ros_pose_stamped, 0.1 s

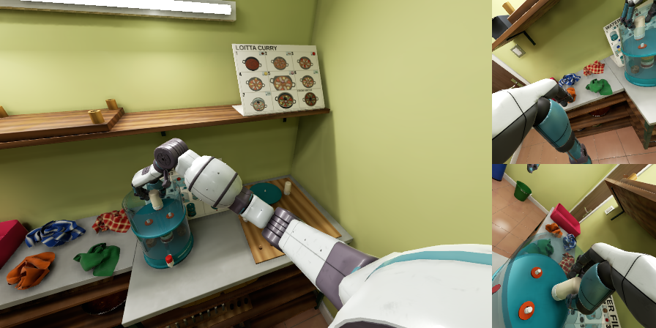R 795 -42 276, 28 -9 -96, 50 86 6, 35, tips 20 30 153, 34 83 154, 9 86 154. L 550 372 286, 0 0 -100, -100 0 0, 119, tips 21 13 152, 30 -130 154, 6 -130 154. Base. Head -33 31. Camera 119 -49 761, 72 -47 -52, -55 -84 0
right_pose: {position: {x: 0.7947, y: -0.0417, z: 0.2757}, orientation: {x: 0.262, y: 0.953, z: -0.007, w: 0.149}}
right_gripper: {position: 0.0346}
right_thumb: {thumb_x: 0.0202, thumb_y: 0.0295, thumb_z: 0.1529}
right_index: {index_x: 0.0338, index_y: 0.0835, index_z: 0.1541}
right_middle: {middle_x: 0.0092, middle_y: 0.0855, middle_z: 0.1541}
left_pose: {position: {x: 0.5502, y: 0.3716, z: 0.2862}, orientation: {x: 0.707, y: -0.707, z: 0.000, w: 0.001}}
left_gripper: {position: 0.1190}
left_thumb: {thumb_x: 0.0214, thumb_y: 0.0135, thumb_z: 0.1519}
left_index: {index_x: 0.0299, index_y: -0.1296, index_z: 0.1536}
left_middle: {middle_x: 0.0057, middle_y: -0.1301, middle_z: 0.1545}
base: {forward: 0.0000, left: 0.0000, turn_left: 0.000}
head: {pan: -0.578, tilt: 0.542}

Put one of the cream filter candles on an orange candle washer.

right_pose: {position: {x: 0.7947, y: -0.0417, z: 0.2937}, orientation: {x: 0.262, y: 0.953, z: -0.007, w: 0.149}}
right_gripper: {position: 0.0445}
right_thumb: {thumb_x: 0.0212, thumb_y: 0.0245, thumb_z: 0.1529}
right_index: {index_x: 0.0338, index_y: 0.0905, index_z: 0.1541}
right_middle: {middle_x: 0.0092, middle_y: 0.0901, middle_z: 0.1542}
left_pose: {position: {x: 0.5501, y: 0.3717, z: 0.2863}, orientation: {x: 0.707, y: -0.707, z: 0.000, w: 0.001}}
base: {forward: -0.0001, left: -0.0001, turn_left: 0.000}
